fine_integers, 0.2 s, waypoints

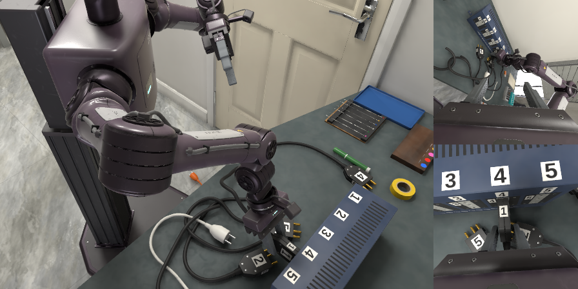R 463 -354 843, 31 -28 -91, -67 -75 0, 31. L 343 -30 1091, 25 -87 -42, -18 -47 86, 74. Camera 326 -757 1609, -1 68 -73, 100 3 1
46321,-35428,84350,27314,-10399,6058,3093,34272,-3009,109135,20252,-245,3785,7429

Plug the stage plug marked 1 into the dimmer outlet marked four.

46195,-35366,84469,27304,-10383,6076,4157,34308,-2972,109175,20257,-240,3777,7429
